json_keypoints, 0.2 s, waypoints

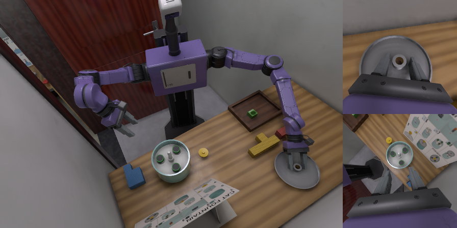R 535 -238 374, 11 42 -90, 97 -25 1, 48. L 694 457 31, 78 -10 -62, -12 -99 0, 52. Base. Camera 976 -56 983, -61 -3 -79, 14 98 -14
{"right": {"points": [521.9, -287.7, 482.3, 502.4, -229.2, 373.8, 568.5, -246.1, 374.3]}, "left": {"points": [600.8, 469.0, 105.1, 690.0, 421.7, 31.1, 698.8, 492.9, 30.9]}, "base": [0.0, 0.0, 0.000]}

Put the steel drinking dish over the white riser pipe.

{"right": {"points": [522.0, -288.1, 482.2, 502.5, -229.5, 373.7, 568.6, -246.5, 374.2]}, "left": {"points": [601.3, 469.9, 104.9, 692.1, 434.8, 30.9, 697.9, 481.7, 30.8]}}
